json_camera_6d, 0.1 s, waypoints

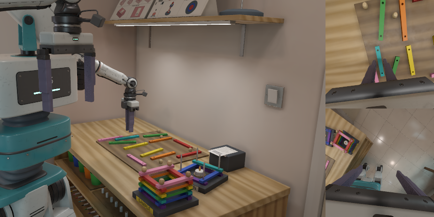R -229 -18 781, -3 97 23, -49 18 -85, 128. L -183 114 1739, -4 97 22, 53 21 -82, 27. Base. Camera 572, 3 -97 -23
{"right": {"position": [-0.229, -0.018, 0.781], "rotation": [0.872, 0.138, -0.470, -0.489, 0.184, -0.853], "gripper": 0.128}, "left": {"position": [-0.183, 0.114, 1.739], "rotation": [0.849, -0.085, 0.522, 0.527, 0.207, -0.824], "gripper": 0.027}, "base": [0.000, 0.000, 0.000]}

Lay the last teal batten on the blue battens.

{"right": {"position": [-0.230, -0.017, 0.780], "rotation": [0.872, 0.138, -0.470, -0.488, 0.183, -0.853], "gripper": 0.128}, "left": {"position": [-0.184, 0.126, 1.742], "rotation": [0.836, -0.099, 0.540, 0.549, 0.205, -0.811], "gripper": 0.027}, "base": [0.000, 0.000, 0.000]}
